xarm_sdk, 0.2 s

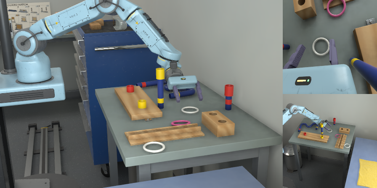R 569 -489 49, -7 -79 -61, -100 8 1, 72. Base. Camera 141 -1644 461, 23 92 -30, 97 -25 -3
arm.set_servo_cartesian([568.9, -489.1, 48.9, 179.1, -52.1, -93.7])
arm.set_gripper_position(850)
base.move(0.0, 0.0, 0.0)

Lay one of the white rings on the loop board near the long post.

arm.set_servo_cartesian([568.5, -489.7, 49.3, 179.1, -52.1, -93.8])
base.move(0.0, -0.2, 0.0)
